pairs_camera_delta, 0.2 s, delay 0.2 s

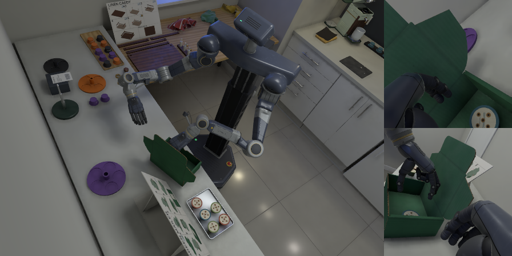R -265 -45 1474, 19 76 62, 32 54 -77, 24, tips 15 27 124, 21 67 125, 5 66 125, -13 67 122, -28 69 109. L -104 119 1442, -28 64 72, 80 -26 54, 76, tips 15 -1 124, 24 -92 126, 6 -92 125, -10 -41 66, -21 -39 59. Base. Camera 1334, 16 -59 -79

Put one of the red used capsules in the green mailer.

R: position x=+1 y=+0 z=-1 rotation rx=+0.0 ry=-0.1 rz=+0.1 grip=-1 thumb thumb_x=+0 thumb_y=+0 thumb_z=+0 index index_x=+0 index_y=-1 index_z=+0 little little_x=+0 little_y=+0 little_z=+0 | L: position x=+88 y=+42 z=-29 rotation rx=+0.2 ry=+0.2 rz=+0.0 grip=-1 thumb thumb_x=+0 thumb_y=+1 thumb_z=+0 index index_x=+0 index_y=+0 index_z=+0 middle middle_x=+0 middle_y=+0 middle_z=+0 ring ring_x=+0 ring_y=+0 ring_z=-1 little little_x=-1 little_y=+0 little_z=-1 | base forward=+0 left=+0 turn_left=+0.0
